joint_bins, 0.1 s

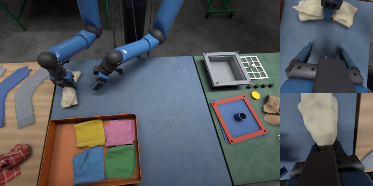R joints 25 1 110 3 -105 -30, 424 -360 15, 11 1 -99, 11 -99 0, 45. L joints -45 11 98 19 -81 -41, 397 -204 54, 9 -55 -83, -100 -6 -7, 91. Torso joints 657. Base. Camera 738 10 704, -39 5 -92, 0 100 6

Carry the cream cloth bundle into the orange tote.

128 128 128 128 128 128 112 128 128 128 128 128 128 248 128 128 128 128
